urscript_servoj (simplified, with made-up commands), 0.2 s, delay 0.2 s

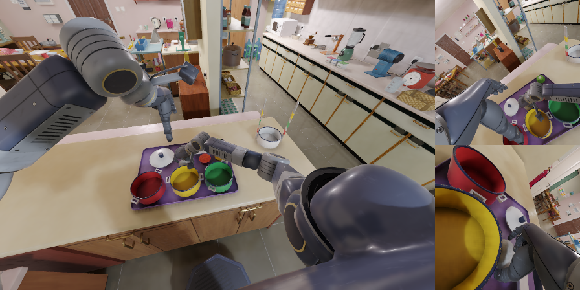R joints 29 53 -76 65 58 -47 -28, 608 -84 32, 14 -10 -99, 59 81 0, 49, tips 15 3 124, 15 90 125, 6 44 75, -10 40 66, -21 39 59. L joints 9 101 -62 93 67 -97 61, 466 -62 417, 3 -7 -100, -95 32 -5, 96, tips 15 12 123, 21 -106 124, 4 -106 125, -13 -107 122, -28 -104 102. Torso joints 816. Base. Camera 107 -36 680, 61 -30 -73, -44 -90 0
right: servoj([0.4990, 0.9171, -1.3248, 1.1257, 1.0060, -0.8227, -0.4816])
right: rq_move(124)
right: set_thumb([0.015, 0.003, 0.124])
right: set_index([0.015, 0.090, 0.125])
right: set_middle([0.006, 0.044, 0.075])
right: set_ring([-0.010, 0.040, 0.066])
right: set_little([-0.021, 0.039, 0.059])
left: servoj([0.1544, 1.7590, -1.0840, 1.6197, 1.1628, -1.6920, 1.0635])
left: rq_move(0)
left: set_thumb([0.015, 0.012, 0.123])
left: set_index([0.021, -0.106, 0.124])
left: set_middle([0.004, -0.106, 0.125])
left: set_ring([-0.013, -0.107, 0.122])
left: set_little([-0.028, -0.104, 0.102])
set_torso([0.816])
set_base([0.000, 0.000, 0.0000])

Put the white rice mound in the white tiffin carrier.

right: servoj([0.4930, 0.9053, -1.3247, 1.1056, 1.0061, -0.8036, -0.4967])
right: rq_move(180)
right: set_thumb([0.015, 0.010, 0.124])
right: set_index([0.015, 0.081, 0.125])
right: set_middle([0.006, 0.044, 0.073])
right: set_ring([-0.010, 0.040, 0.065])
set_base([0.000, 0.000, -0.0002])
